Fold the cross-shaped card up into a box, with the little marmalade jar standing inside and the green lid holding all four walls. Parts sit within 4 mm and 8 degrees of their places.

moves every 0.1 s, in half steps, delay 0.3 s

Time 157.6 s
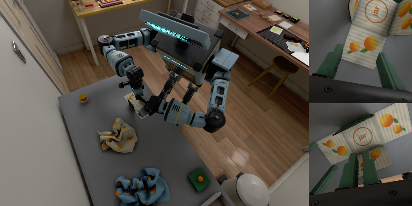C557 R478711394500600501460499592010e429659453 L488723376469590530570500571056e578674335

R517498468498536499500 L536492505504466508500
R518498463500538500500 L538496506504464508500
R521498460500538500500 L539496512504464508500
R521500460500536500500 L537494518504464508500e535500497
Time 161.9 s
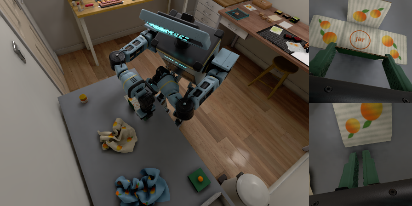C557 R493733367499600499576502565010e449667429 L486723403440567456441500581078e546679355

R484504521511504489500
R489500514519508479500 L498500499
R491492508515520484500
R494486508509528495500
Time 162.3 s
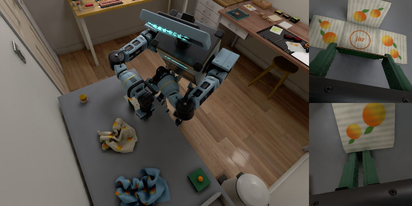C557 R492735369502600500575498566009e447669431 L486723404440567457442499581076e546679355

R493476512504520505500
R489466517497506510500
R486460525493494512500
R480460533493490515500
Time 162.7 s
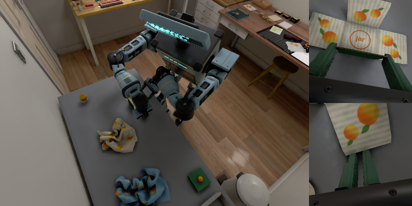C557 R491732369510599505583489555010e446670432 L486723404439567458442498582076e546679355

R473466542497492510500
R464478550
R456498560
R453518565
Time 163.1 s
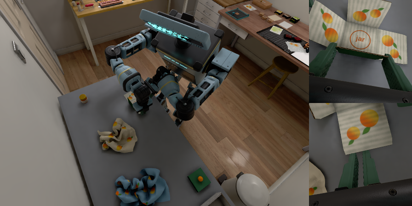C557 R488722374501600498581501559010e441662437 L486722404439568459443498582076e546679354

R461520554
R467530546
R474540538
R480542530e486514525
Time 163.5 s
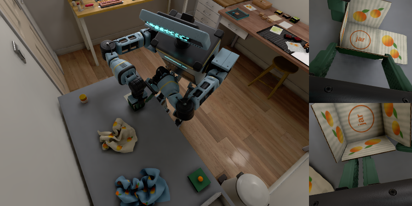C557 R479723386500600499581500559010e432662448 L486723403440567456441500581076e546679355

R487538517
R494530508
R498516503
hold
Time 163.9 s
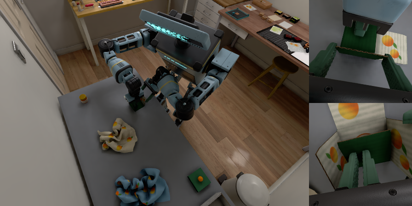C557 R475731393500600500581500559010e429665454 L486723403440567456441500581076e546679355

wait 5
R501506498502498501500
R504506495502496501500
hold
hold
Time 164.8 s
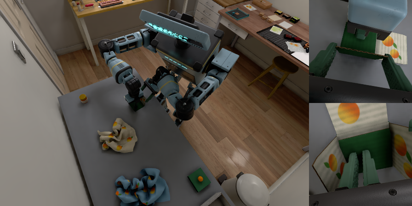C557 R474733393500600499581500559010e429667454 L486723403440567456441501581076e546679355

hold
hold
hold
R500504500
R488498516
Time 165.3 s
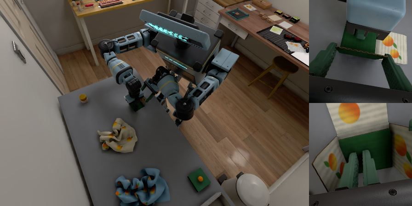C557 R475733393499600500580500561010e429667453 L486723403441567456440501580076e545679355

R472492536
R452482562
R443478577
R438486584498502499500e470488608
R439500579500506500500e477496606
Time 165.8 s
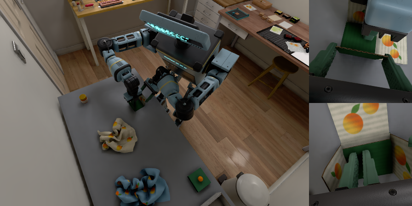C557 R469731400500600500580500561010e425666462 L486723403440567456441500581076e545679355

R450516565500510500500e488502581
R466528547500512503500
R483528522498510503500
R498528503499508502500
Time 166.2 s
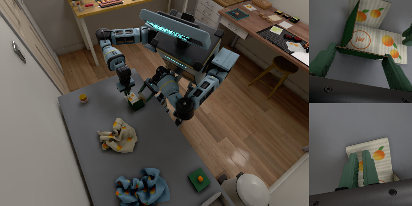C557 R457731417500600499582501557010e420665484 L486723403440567456441500581076e546679355

R509518489
R514510478501500498500
R515506477507496488500
R512502481513492477500
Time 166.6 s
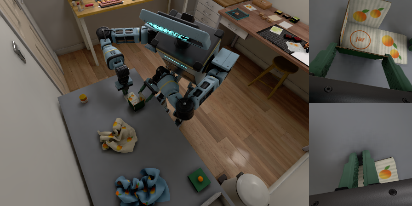C557 R454735419498600499585502552009e419667487 L486723403440567456441500581076e546679355

R510494487509480479500
R510488487501470488500
R513476487494480501500
R517464485490496507500
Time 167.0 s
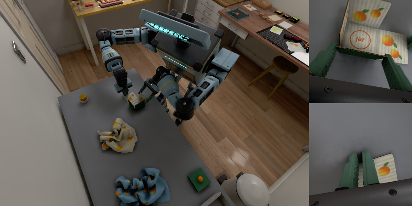C557 R456734417508599507581489558009e420667482 L487723402441567455440502580076e546679355

R521456479488506509500
R528456471488510509500
R536464460492506507500e507472458
R543476450
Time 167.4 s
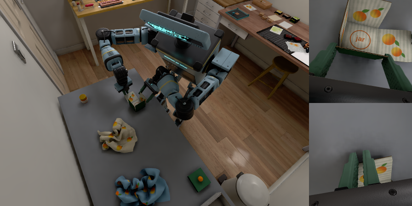C557 R457727415503600503578496563010e420664481 L487722402442567454439503579076e545679355

R550496442
R549518439
R539522446
R535530454
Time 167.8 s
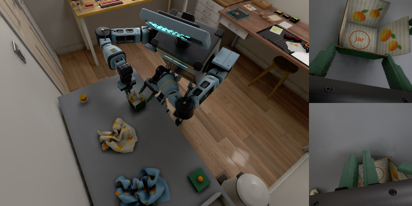C557 R465721406499600501579500561010e423660470 L486722403442567454439502579076e545679356

R528538464
R522542471
R513538483
R507530490
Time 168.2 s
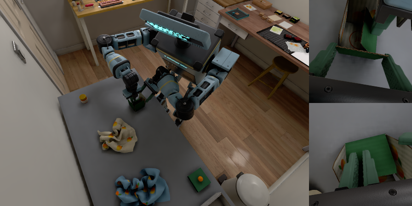C557 R472727396500600500579500561010e427664458 L486722403440567456440500580076e546679355

R502516497
hold
hold
hold
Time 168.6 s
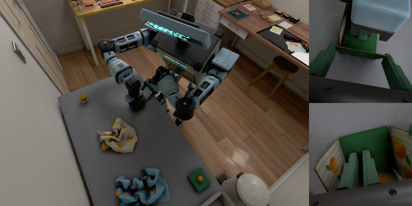C557 R474733394500600500579500561010e429667455 L486723403440567456440500580076e546679355

hold
hold
hold
R498506499
R497506500500498500500
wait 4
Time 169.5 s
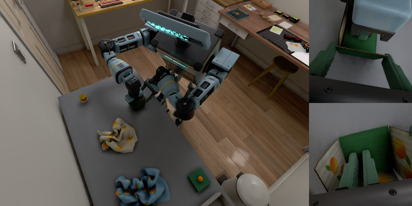C557 R474733394500600500579500562010e428667455 L486723403440567456440500580076e546679355

R497506500500500500500
R497502500
R497478500
R497448500e498466503
R501422498e500454500
R506414499500500500540e502454501
R514428501500500500540e505462496
R520450503500500500540
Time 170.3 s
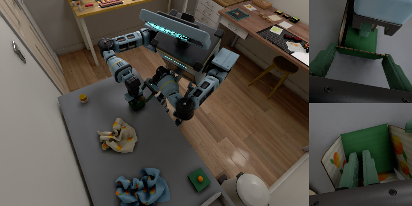C557 R474726394500600500579500562010e428661455 L486723403440567456441500580076e546679355

R518476503500500500540
R506492502500500500540
R500500500500500500540
R500500500500500500534
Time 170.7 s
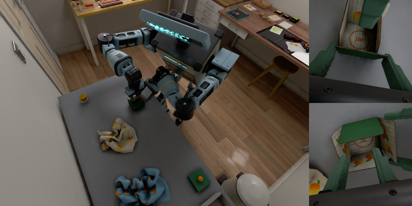C557 R477712394500600499579500562055e429655455 L486723403440567456441500581076e546679355

hold
hold
hold
R500502507 L500502500500500500524
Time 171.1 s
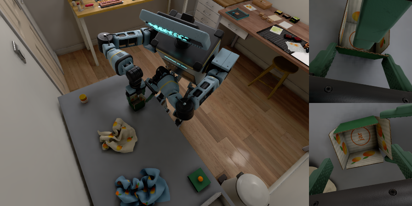C557 R477712394500600499579500562110e429655455 L486723403440567456441500581076e546679355

R502502514501500498500
R503502510 L502498501
R502504504 L505494504
R502512501 L514482511
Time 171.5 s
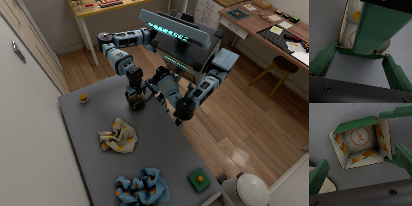C557 R477712395500600499579500562110e429655455 L486723403440567456441500581085e546679355

R500522500 L525468520e485468509
R500534500 L536446528e476424512
R500538500 L535446527e477420513
R500526500 L519472515e488458509
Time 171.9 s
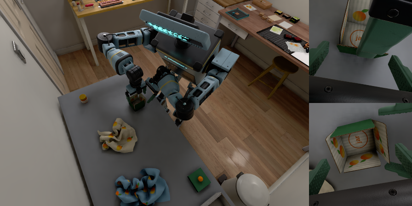C557 R478714396501600500579500562110e428657456 L488720405440567456441500581100e544677355

hold
hold
hold
hold
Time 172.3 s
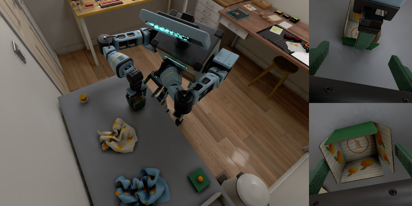C557 R478720396501600500579499562110e428659455 L494712409440567456441500581100e541666357

hold
R498504499500500503470 L505500491502500497460e511490486
R497506498 L511500479505502494460e525480474
R495504496 L522502461507502490460e542468462
L533502447510502487460e563474448
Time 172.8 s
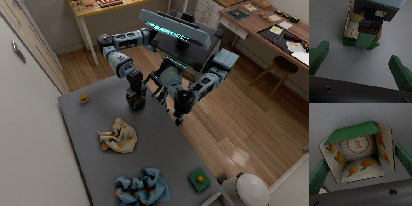C557 R478720396500600500579500562110e428659455 L494712409440567456441500581100e542665357

R497500498500500500497 L543500427510502487466e591482434
R497500498 L550496412510502487500e616486428
R498500499500500500490 L555490406508500486500e632484430
L556486404508500486500e640498443
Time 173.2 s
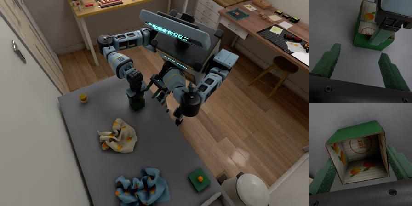C557 R477720396499600500579500562080e428659455 L499712399445574461442500582052e556660345

L553484405508502486500
R500502500500500500521 L554486403510502487500
L554486403509500489500
L554492403508500486500
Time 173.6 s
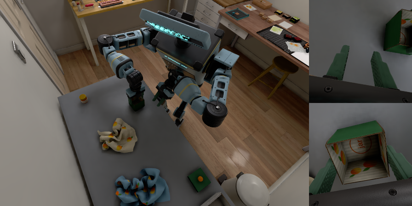C557 R477720395499600500579500562079e428659455 L511710379453582467443500582038e585659333

R500498500 L553496405508502486500e609496509
R500490500 L555500406508502486500e601500512
R500466500 L556502404508502486500e588500517
R499446502500500500460 L556502404508502486500
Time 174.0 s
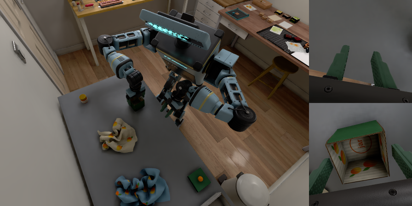C557 R477720395499600500579501562100e428659455 L523708358460588473444500583038e613658332

R494450501500500500460 L553502405507502488500
R484474501501500498460 L555506406508502486500
R457482500500500500472 L554500403508502486500
R429486503 L556502404508502486500
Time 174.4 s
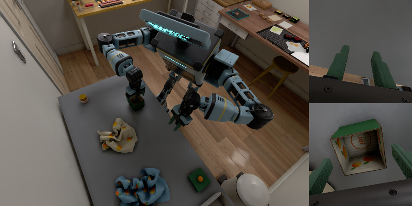C557 R476712395499600499579501562092e428655456 L535708338469593480445500584038e630659336

R410492506 L555502406508500486500
R400496506 L555502406507500485500e503494500
R395500505e484506543 L555500406505502486500
R395500505500502500500e488502539 L555500406507502488500
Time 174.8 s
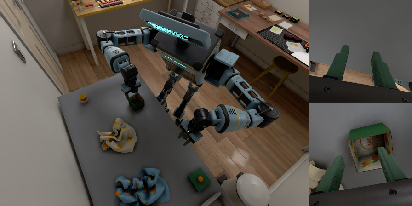C557 R465708396499600500579501562057e425655463 L547708317478597487446499584038e635660338

R395498505e491500531 L555500406508502486500
R395500505 L554504407507502485500
R395502505 L549512414507502485500
R397500506 L543522427507502488500
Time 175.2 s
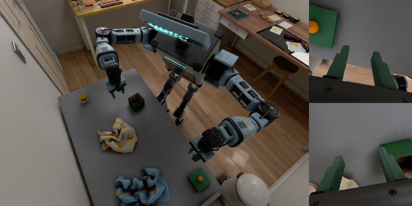C557 R443708397500600500579500561057e422656472 L558708296487599493447499585038e633659337

R398500505 L527528455506500489500
R395500505 L513528480503500490500
R395500505 L501518496
R398500505500502503500 L500506500500500497500
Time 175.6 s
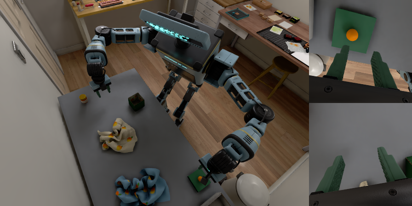C557 R423708397500600500579500561057e422657475 L568711281495600498448499586038e626660335

R406500504
R419504503 L500500500
R445508503500500500500
R469510501
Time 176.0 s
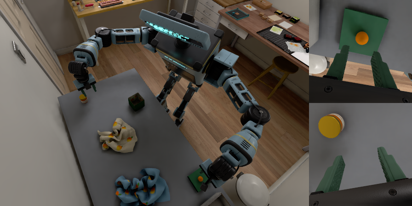C557 R398708399500600500580500560057e422658471 L569714278500600500448500586038e623661334

R487508500
hold
hold
hold
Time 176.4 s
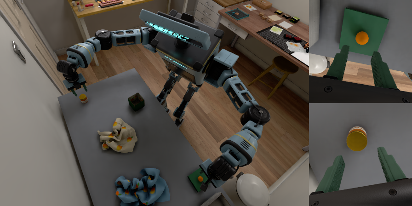C557 R387710399500600500580500560057e423659467 L569715278500600500448500585038e623661334

hold
R497512500 L495512496
R493526502 L489526494
R492542504 L485542493
R493548502 L488550493
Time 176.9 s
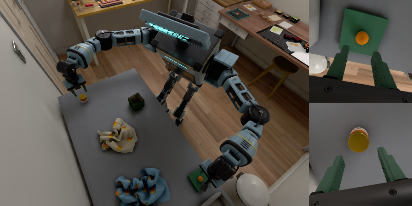C557 R387710399500600500580500561057e423659467 L569715278500600500448500585038e622661334

R496544502 L494546495e490510497
R500532500e500508500 L498534499
R502518501 L500516500
hold
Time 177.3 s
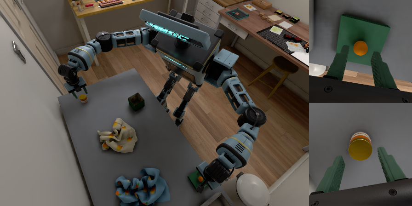C557 R386719400500600500580500560057e423664467 L566724277500600500448500585038e619664333

L502502501
R498500499500500500473 L502500501500500500474
hold
hold
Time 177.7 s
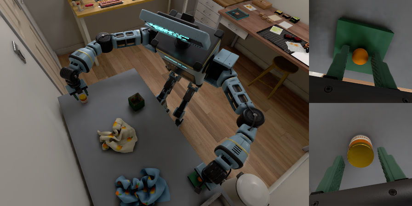C557 R386723400500600500580500560057e423664467 L566727277500600500448500585038e619665333

hold
hold
hold
R500488500 L500486500
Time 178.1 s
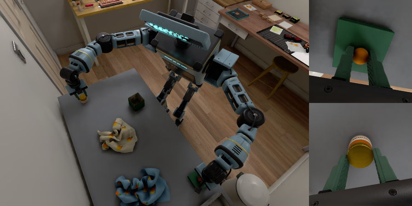C557 R386723400500600500580500560041e423664467 L567727277500600500448500585023e619665333

R500470500 L498468499
R502440501 L498440499
R504418501 L498418503
R521406499 L491404515500498500500
R545410497 L478408531501496498500
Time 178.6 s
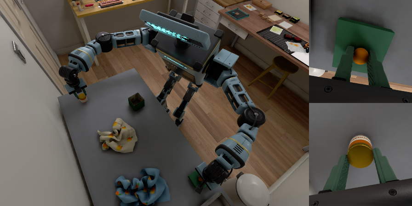C557 R386716400500600500580500560041e423661467 L566721277500600500448500585023e619662333

R576440496 L462436556
R598474494 L446468580500498500500e509486505
R608494495 L440490590500496500500e508492503
R612498493 L438498594e493492500
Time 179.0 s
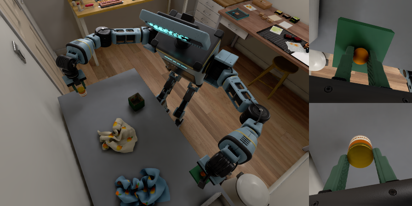C557 R393699399499600500580501560041e423655469 L563703281500600500447500585023e620657334

R613502491 L437502595502498501500e487496497
R613504491 L435502594502498501500e478498496
R613502491 L436500592502496501500e471496495
R612504493500498497500e505492484 L438502594e461492495
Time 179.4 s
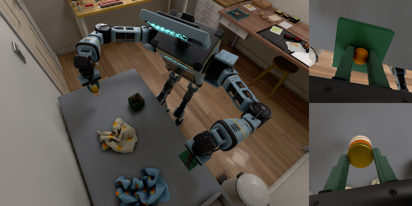C557 R419698398499600500580501561041e422653474 L549701304501600500445501583023e619655334

R612502493e508488476 L438500594e458490495
R612500493 L436500592500498500500e452490496
R612502493 L436500592500496500500e444490497
R609502493 L440500590502496501500e437492500
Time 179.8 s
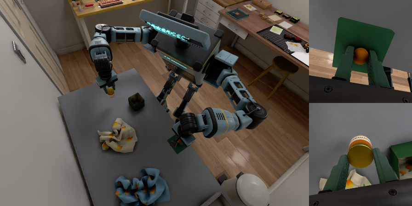C557 R443699397500600500579500561041e423651471 L535701324500600500443500582023e612653333

R603500494 L448502581e440492502
R593500494 L457502565
R568500494 L467500550500498500500
R542502497500498500500 L476500534
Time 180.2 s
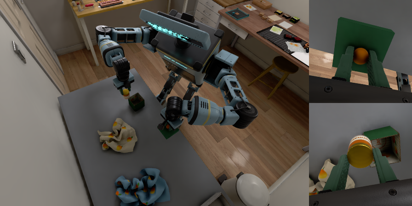C557 R466699395500600500579500561041e427649461 L522702343501600500441500581023e599651333

R518500499 L487500517
hold
L500500500
hold
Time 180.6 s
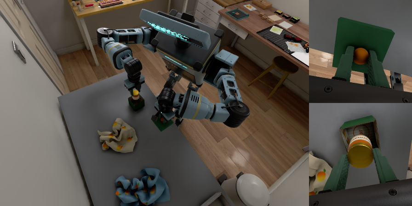C557 R477699395500600500579500562041e430648456 L517702351501600500441500580023e593650333

R499502502
R499510502
R497522500
R497538500
R497552500
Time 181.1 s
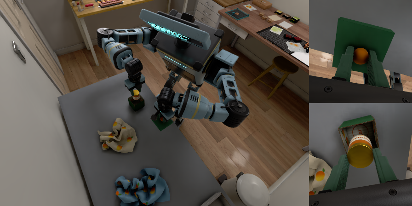C557 R477700395500600500579500562041e430648456 L517702351501600500441500580023e592650333

R499560502
R500562500
R500554500
R502546501
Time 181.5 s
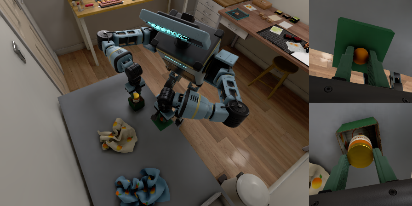C557 R476709395500600500579500562041e429652456 L517702351501600500441500580023e592650333

R500532500
R500522500
R500510500
hold
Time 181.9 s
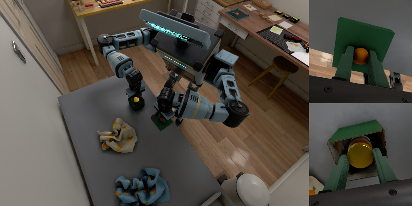C557 R477721395500600500579500562041e428660455 L517702351501600500441500580023e592650333

hold
R500500500
R500502500500500500510
R500504500500500500506
R500502500
hold
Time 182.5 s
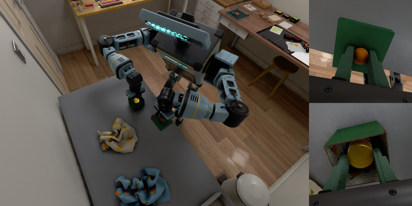C557 R477722395500600500579500562041e428660455 L517702351501600500441500580023e592650333

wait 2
R500496500
R500486500
R500472500e500476503
R500454500e503470500
